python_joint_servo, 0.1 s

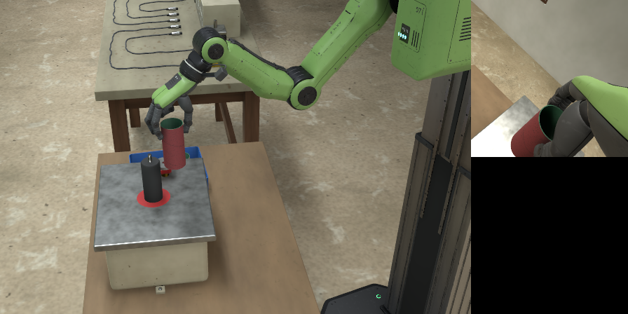R joints 38 2 91 -92 2, 648 -171 439, 0 0 -100, 100 -5 0, 48, tips 15 15 124, 23 78 125, 6 78 125, -10 43 56. Torso joints 863. Base. Camera 1006 1027 1170, -33 -77 -55, -92 40 0
arm.servo_j([0.666, 0.032, 1.590, -1.607, 0.036])
arm.gripper.move(0.048)
arm.move_thumb(0.015, 0.015, 0.124)
arm.move_index(0.023, 0.078, 0.125)
arm.move_middle(0.006, 0.078, 0.125)
arm.move_ring(-0.010, 0.043, 0.056)
torso.move(0.863)
base.move(0.000, 0.000, 0.000)

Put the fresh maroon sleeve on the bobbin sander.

arm.servo_j([0.663, 0.032, 1.603, -1.615, 0.036])
arm.gripper.move(0.033)
arm.move_thumb(0.016, 0.028, 0.122)
arm.move_index(0.023, 0.072, 0.125)
arm.move_middle(0.006, 0.071, 0.124)
arm.move_ring(-0.011, 0.043, 0.056)
base.move(0.041, -0.002, -0.087)
